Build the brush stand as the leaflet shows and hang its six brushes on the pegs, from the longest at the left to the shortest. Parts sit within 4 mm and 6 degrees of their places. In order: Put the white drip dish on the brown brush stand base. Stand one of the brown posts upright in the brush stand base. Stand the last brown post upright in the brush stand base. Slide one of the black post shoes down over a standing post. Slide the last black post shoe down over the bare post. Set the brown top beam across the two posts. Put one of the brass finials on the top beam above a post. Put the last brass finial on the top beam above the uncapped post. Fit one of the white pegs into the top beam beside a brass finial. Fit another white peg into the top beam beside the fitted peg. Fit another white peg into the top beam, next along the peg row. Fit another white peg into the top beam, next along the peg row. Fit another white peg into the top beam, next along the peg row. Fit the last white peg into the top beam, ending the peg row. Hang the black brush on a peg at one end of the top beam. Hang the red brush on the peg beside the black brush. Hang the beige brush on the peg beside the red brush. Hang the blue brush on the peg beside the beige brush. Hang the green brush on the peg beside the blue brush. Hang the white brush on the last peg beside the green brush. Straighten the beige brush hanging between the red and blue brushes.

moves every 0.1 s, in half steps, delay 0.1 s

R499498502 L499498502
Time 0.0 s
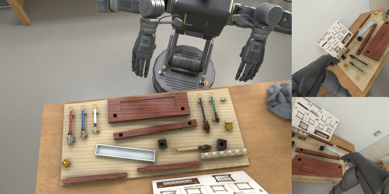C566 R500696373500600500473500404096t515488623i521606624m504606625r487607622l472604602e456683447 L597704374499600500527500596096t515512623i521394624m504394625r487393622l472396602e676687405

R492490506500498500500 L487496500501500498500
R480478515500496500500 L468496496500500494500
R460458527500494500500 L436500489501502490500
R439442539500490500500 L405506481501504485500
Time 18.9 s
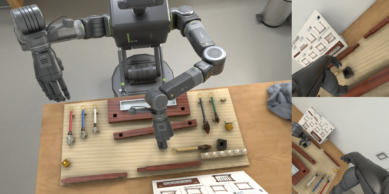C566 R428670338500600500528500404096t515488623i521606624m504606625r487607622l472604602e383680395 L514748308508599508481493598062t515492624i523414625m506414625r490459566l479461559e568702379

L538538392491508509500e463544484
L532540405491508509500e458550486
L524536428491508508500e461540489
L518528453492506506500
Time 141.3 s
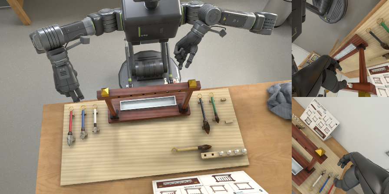C566 R433692341500600500527500404040t515519624i524575625m506574625r490540566l479539559e387697404 L540704374471524407548420465019t515477625i515429626m506457574r490460566l479460559e629698426

L577502466550470546500
L573506459550464540500
L567510451549460535500
L563514443549456531500
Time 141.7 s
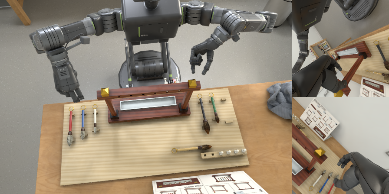C566 R434692341500600500527500404040t515519624i524575625m506574625r490540566l479539559e387697404 L555705368479546414576452456019t515477625i515429626m506457574r490460566l479460559e635706435

L559518437547452528500
L554520434545450523500e491496478
L548522432542446520500e486490472
L544526430540444520500e483486469
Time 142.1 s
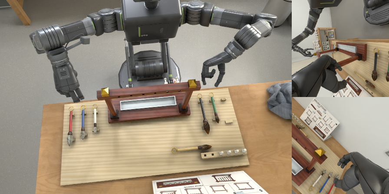C566 R434692341500600500527500404040t515519624i524575625m506574625r490540566l479539559e387697404 L567710356494569428594480472019t515477625i515429626m506457574r490460566l479460559e634707433

L539528429538442519500
L537530426535440516500
L533534427531438515500
L529534425529436514500
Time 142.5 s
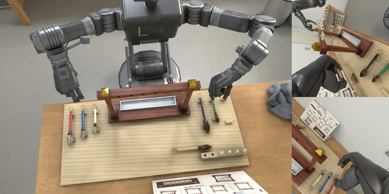C566 R433692341500600500527500404040t515519624i524575625m506574625r490540566l479539559e387697405 L575717342509586449600494507019t515477625i515429626m506457574r490460566l479460559e630705426

L527536425525436515500
L525536426522434516500e471488461
L522540427518434515500
L518540428516434516500
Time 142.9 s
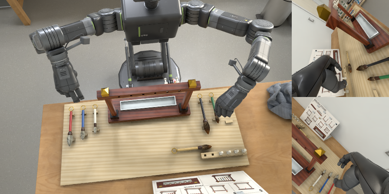C566 R433692341500600500527500404040t515519624i524575625m506574625r490540566l479539559e387697405 L581725328516595472587500548019t515477625i515429626m506457574r490460566l479460559e625704418

L515542429512434515500
L513544429509432516500
L509546429506432515500
L506548432503434516500
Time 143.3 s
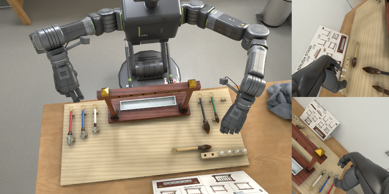C566 R433692341500600500527500404040t515519624i524575625m506574625r490540566l479539559e387697405 L584734314514598489558501582019t515477625i515429626m506457574r490460566l479460559e619703410

L503548434501436517500e460506461
L500550437498438518500
L497548440497440516500
L492546447495444515500
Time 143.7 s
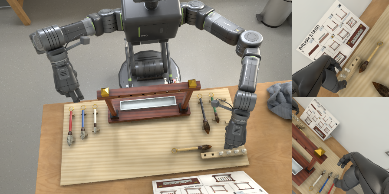C566 R433693341500600500527500404040t515519624i524575625m506574625r490540566l479539559e387698404 L584744302506600495518504598019t515477625i515429626m506457574r490460566l479460559e611705403

L492538460494456511500
L494526473494470506500
L498512487497484503500
hold
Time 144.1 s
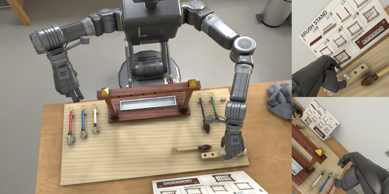C566 R433692341500600500527500404040t515519624i524575625m506574625r490540566l479539559e387698404 L583751294501600494491506599019t515477625i515429626m506457574r490460566l479460559e604708397

L499498502
hold
hold
L499524502498502499500t500494500i500506500
L499546502
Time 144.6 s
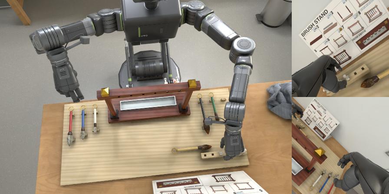C566 R433692341500600500527500404040t515519624i524575625m506574625r490540566l479539559e387698404 L582751294500600493489507599019t515477625i515429626m506457574r490460566l479460559e604708397

L501552503500502500500i500506500e501520498
L501534503t500495500i500507500
L501516503t500496500i500507500
L499508504t500496500i500507500
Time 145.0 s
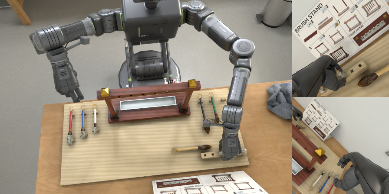C566 R433692341500600500527500404040t515519624i524575625m506574625r490540566l479539559e387697404 L583760294501600493490507599009t515471625i516436626m506457574r490460566l479460559e604711397

Lt500495500i501507500
Lt500495500i501507500
Lt500494500i501503499
Lt500496499i501507498
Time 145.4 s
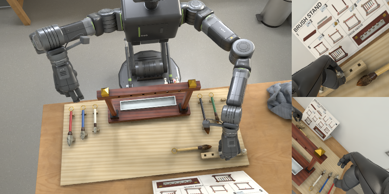C566 R433692341500600500527500404040t515519624i524575625m506574625r490540566l479539559e387697404 L582761294500600493491507599003t515467625i516442627m506457574r490460566l479460559e605711397

Lt501491497i502512496m500500498r500500498l500500499
Lt501486495i502515494m500500497r500500497l500500497
Lt501484494i502514494m500500497
Lt501485495m500500497r500500497
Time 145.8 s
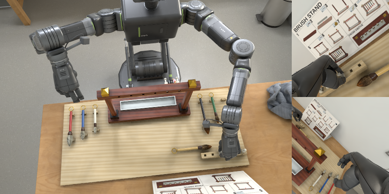C566 R433693341500600500527500404040t515519624i524575625m506574625r490540566l479539559e387698404 L582760293500600493491507599002t515468625i516445626m506456572r490460564l479460558e604711397

Lt502485495m500500497r500500497l501499498
L501500503i503515494m500500497l501499498
Lm500500497r500500497l500499498
L501496503
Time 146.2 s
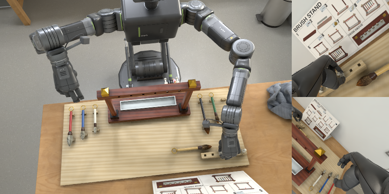C566 R433692341500600500527500404040t515519624i524575625m506574625r490540566l479539559e387697404 L582761294500600493491507599001t515466624i516443626m506456569r491460561l479460555e604712397

L501492503m500500497r499500497l500500498
L501484503
L501472503m500500497r500499498l500499498
L499460504
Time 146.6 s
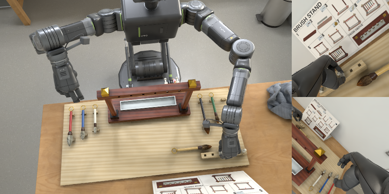C566 R433693341500600500527500404040t515519624i524575625m506574625r490540566l479539559e387698404 L582760294501600493491507599001t515466624i517443626m506456565r490460558l479459553e604711397

L497454503501502498500
L492442506503508492500m500499499r500499499l500500499
L482428509507518485500
L472410516511526480500
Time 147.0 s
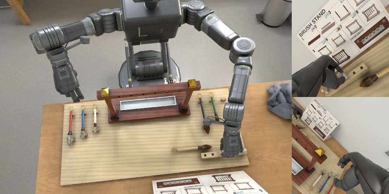C566 R433692341500600500527500404040t515519624i524575625m506574625r490540566l479539559e387697404 L582752294502600494493506600001t515466624i517443626m507456563r490459557l478458552e603708397

L459398522515536473500r499499499e450444485
L451392532516542470500e447438489
L446396541518546466500e446440492
L444400549516548465500e454446499
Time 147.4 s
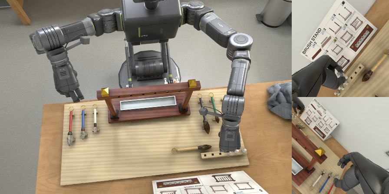C566 R433693341500600500527500404040t515519624i524575625m506574625r490540566l479539559e387698404 L575734298518598500515497599001t515466624i517443626m507455563r490458556l478458551e596698395

L442408554514550465500e459448503
L439414558513552466500e461446508
L437418563511552466500e467450510
L436426567511554466500t503487496r500499500e469454511
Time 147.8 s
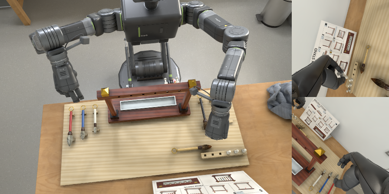C566 R433692341500600500527500404040t515519624i524575625m506574625r490540566l479539559e387697405 L565715307540592499544482588001t515466624i517443626m507455563r490458556l478458551e589687396

L435430569509556465500
L436436572508556465500
L435442575506556464500
L435448575505556466500
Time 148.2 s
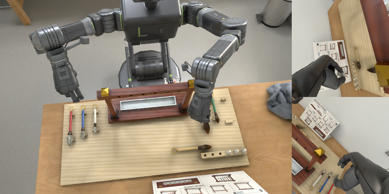C566 R433692341500600500527500404040t515519624i524575625m506574625r490540566l479539559e387697404 L553701319558580485566464566002t516466624i517444626m507455563r490457556l478458551e585678399

L434452577503558465500
L434458577502558463500e484464522
L436464578500560462500e484464522
L437470576500560462500e484468522
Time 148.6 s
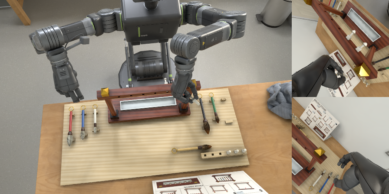C566 R433693341500600500527500404040t515519624i524575625m506574625r490540566l479539559e387697404 L540692333566565462575445537002t516466624i517444626m507455563r490457556l478458551e582671403

L439476575498558461500
L441484571497558459500
L443492570495558458500
L444502566493558458500
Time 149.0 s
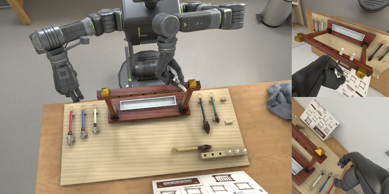C566 R433693341500600500527500404040t515519624i524575625m506574625r490540566l479539559e387697404 L527686346560546435567426509002t516466624i517444626m507455563r490457556l478458551e580665407

L446510562492556455500e482482511
L450522555492554453500e480484510
L453534547490554453500
L458550537490552453500
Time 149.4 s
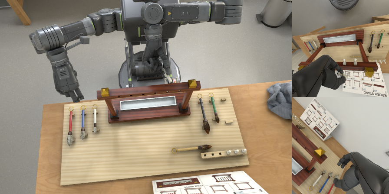C566 R433692341500600500527500404040t515519624i524575625m506574625r490540566l479539559e387697404 L515687357542526413541409493002t516466624i517444626m507455563r490457556l478458551e577662410

L464560526490548454500
L474562515492538461500
L483552507494528473500
L492534504497518482500
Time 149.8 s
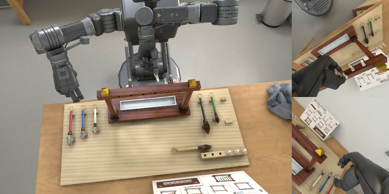C566 R433693341500600500527500404040t515519624i524575625m506574625r490540566l479539559e387697404 L507698362517510402509401491002t516466624i517444626m507455563r490457556l478458551e573663408

hold
L501502503
hold
hold
Lt503486496l501501501
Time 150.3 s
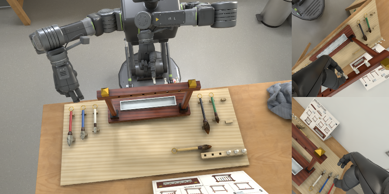C566 R433692341500600500527500404040t515519624i524575625m506574625r490540566l479539559e387697404 L505702362510508401500400492002t516466624i517444626m507455563r490457556l478458551e572664407

hold
L501498503
Ll501501501
L501498503498500499500
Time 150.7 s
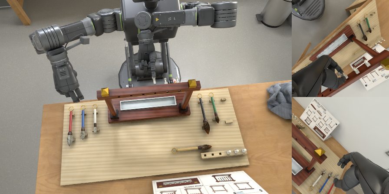C566 R433692341500600500527500404040t515519624i524575625m506574625r490540566l479539559e387697404 L505702362510508401501400492002t517466625i517444626m507455563r490457556l478459552e572664407

Ll501501501
hold
hold
hold
L502498501497504501500
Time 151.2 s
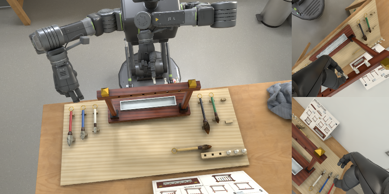C566 R433692341500600500527500404040t515519624i524575625m506574625r490540566l479539559e387697404 L505702362510508401500400492002t517466625i517444626m507455563r490457556l479460553e572664407

L501500498496512501500
L501502496496516499500
L504500495498510499500
L502498494
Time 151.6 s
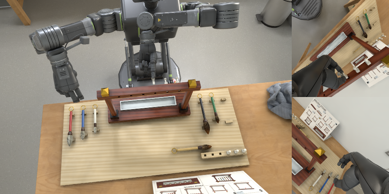C566 R433692341500600500527500404040t515519624i524575625m506574625r490540566l479539559e387697404 L505703361503506400499400494002t517466625i517444626m507455563r490457556l479460553e574665406

L503498492
L503498491
L504498489e502500501
L504498489
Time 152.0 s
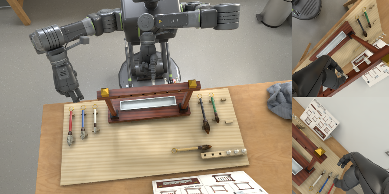C566 R433693341500600500527500404040t515519624i524575625m506574625r490540566l479539559e387697404 L505703359503506400500400494002t517466625i517444626m507455563r490457556l479460553e575666406

L504498489
L503496491
L504498489
L503498491
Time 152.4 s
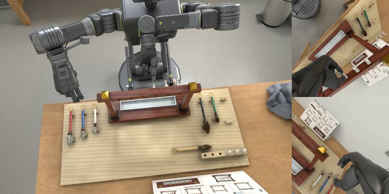C566 R433692341500600500527500404040t515519624i524575625m506574625r490540566l479539559e387698404 L505703357503506400500400494002t517466625i517444626m507455563r490457556l479460553e576666406

L504498489
L504498489
L503498505
hold
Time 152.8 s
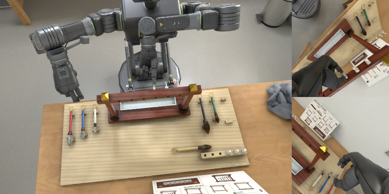C566 R433692341500600500527500404040t515519624i524575625m506574625r490540566l479539559e387698404 L506703355503506400500400494002t517466625i517444626m507455563r490457556l479460553e576666405

hold
L502498501
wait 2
L501498504
L501498511
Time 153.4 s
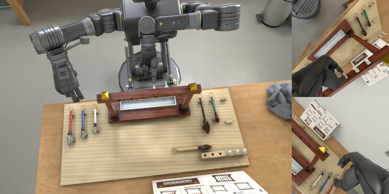C566 R433692341500600500527500404040t515519624i524575625m506574625r490540566l479539559e387698404 L505703356503506400500400494002t517466625i517444626m507455563r490457556l479460553e576666405

L501498517
L501498523
L499498527
L499498527
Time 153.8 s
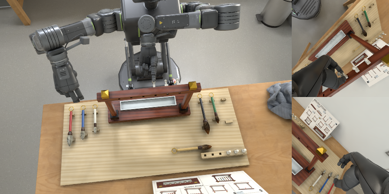C566 R433693341500600500527500404040t515519624i524575625m506574625r490540566l479539559e387698404 L505703358503506400500400494002t517466625i517444626m507455563r490457556l479460553e576666406

L499498521
L499498515
L501498509
hold
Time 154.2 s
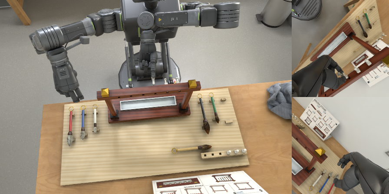C566 R433692341500600500527500404040t515519624i524575625m506574625r490540566l479539559e387698404 L505703362503506400500400494002t517466625i517444626m507455563r490457556l479460553e575665407

hold
hold
hold
hold
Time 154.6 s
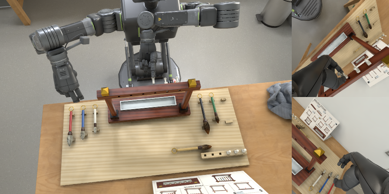C566 R433692341500600500527500404040t515519624i524575625m506574625r490540566l479539559e387698404 L505703362503506400500400494002t517466625i517444626m507455563r490457556l479460553e575665407

hold
hold
L502496501501498498500
L503496497499496496500
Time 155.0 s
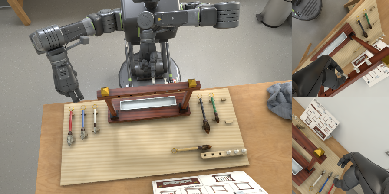C566 R433692341500600500527500404040t515519624i524575625m506574625r490540566l479539559e387698404 L505703362503506400500400494002t517466625i517444626m507455563r490457556l479460553e575665407

L503498492497496495500
L503498492
L503498492
L505498491
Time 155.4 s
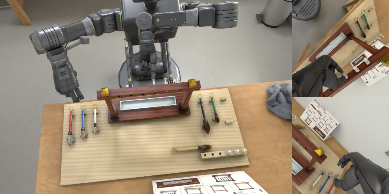C566 R433693341500600500527500404040t515519624i524575625m506574625r490540566l479539559e387698404 L505703361505505400497400495002t517466625i517444626m507455563r490457556l479460553e573664407

L503498491
L504498489
L503498491500500500500
L503498491
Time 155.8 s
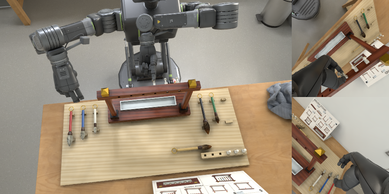C566 R433692341500600500527500404040t515519624i524575625m506574625r490540566l479539559e387698404 L505703359505505400497400495002t517466625i517444626m507455563r490457556l479460553e574665406

L503498491
L504498489
L504498489
L503498491
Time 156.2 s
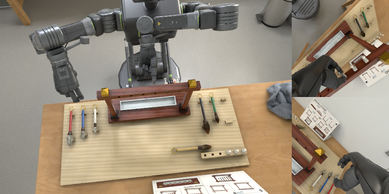C566 R433692341500600500527500404040t515519624i524575625m506574625r490540566l479539559e387698404 L506703356505505400497400495002t517466625i517444626m507455563r490457556l479460553e574666405

L503498491
L503498491
L503498491
hold
